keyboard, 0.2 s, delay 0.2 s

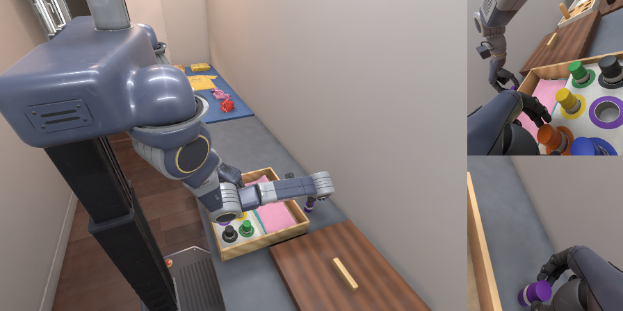R 305 691 563, 0 100 0, 51 0 86, 26, tips 16 26 124, 24 67 125, 7 67 125, -10 40 66, -22 39 59. L -8 656 569, 15 99 -7, -90 17 39, 42, tips 15 -18 124, 23 -75 125, 6 -75 125, -10 -40 66, -21 -39 59. Base. Camera 750, 0 63 78, 100 1 0

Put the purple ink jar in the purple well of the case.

R> x16 thumb 0 4 -1 index 0 -2 0 ring 0 0 -1 L> x1
